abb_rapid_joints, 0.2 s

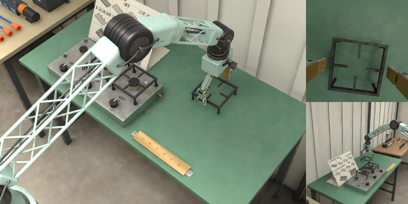R joints 9 63 62 0 55 -102, 1026 -159 43, 0 0 -100, -100 -5 0, 176. Torso joints 147. Camera 22 -810 1435, 43 46 -78, 67 -74 -6
MoveAbsJ [9.1,62.7,62.2,0.0,55.1,-101.9], vmax, fine, tool0;
g_MoveTo 175.5;
Set_torso [147.0];

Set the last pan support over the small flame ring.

g_MoveTo 135.5;
